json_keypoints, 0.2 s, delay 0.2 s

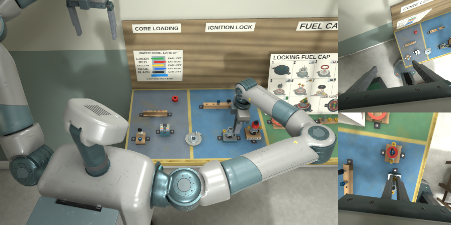R 541 -410 67, -1 0 -100, -98 -18 1, 13. L 560 173 500, 0 0 -100, 0 -100 0, 128. Base. Camera -317 -287 1133, 64 14 -75, 19 -98 -2
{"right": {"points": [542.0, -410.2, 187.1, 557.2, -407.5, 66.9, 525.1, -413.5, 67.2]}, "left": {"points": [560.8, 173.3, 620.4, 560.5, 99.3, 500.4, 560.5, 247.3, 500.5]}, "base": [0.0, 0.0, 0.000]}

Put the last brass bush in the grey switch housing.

{"right": {"points": [541.8, -410.4, 186.8, 562.4, -406.6, 66.7, 519.5, -414.7, 67.0]}, "left": {"points": [560.2, 173.2, 620.6, 560.0, 99.1, 500.7, 560.1, 247.1, 500.6]}, "base": [0.1, 0.0, 0.000]}
